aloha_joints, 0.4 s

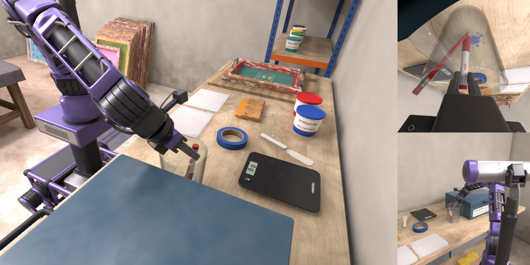R joints 51 39 33 80 21 66 83, 580 -142 118, 27 57 -77, -90 44 1, 15. Torso joints 52. Camera 763 -552 493, -31 76 -57, 91 41 5
[0.887, 0.682, 0.579, 1.404, 0.367, 1.149, 1.454, 0.19, 0.052]

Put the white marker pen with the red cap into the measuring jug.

[0.886, 0.683, 0.578, 1.405, 0.368, 1.147, 1.453, 0.41, 0.052]
